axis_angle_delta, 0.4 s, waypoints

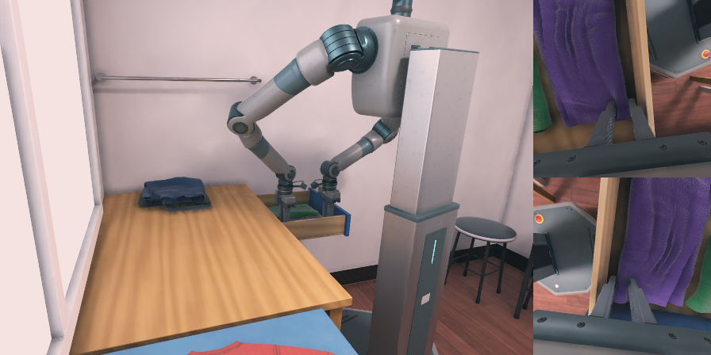R 369 -63 671, -4 1 -100, 97 -26 -4, 26. L 425 146 671, -3 1 -100, -97 25 3, 28. Base. Camera -727 1044 1335, 79 -54 -28, -56 -83 3

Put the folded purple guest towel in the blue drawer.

right position: -0.1 0.0 0.0; rotation: 0.29 0.96 0.00 1.1; gripper: 2.8
left position: -0.1 0.0 0.0; rotation: 0.29 0.96 0.02 0.9
base: 0.0 -0.1 0.0
